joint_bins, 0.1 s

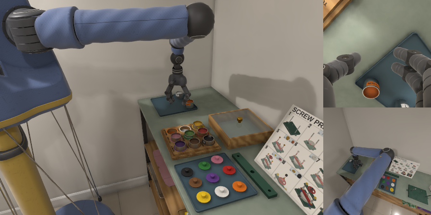R joints 92 40 -112 103 -69 -3 41, 736 -232 115, -1 1 -100, -35 94 1, 57, tips 0 -41 177, 15 39 178, -15 39 178. Torso joints 873. Camera -100 -1162 749, 53 70 -47, 77 -63 -6

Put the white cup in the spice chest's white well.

127 120 130 119 127 131 127 96 128 128 128 128 128 128 128 128 128 128
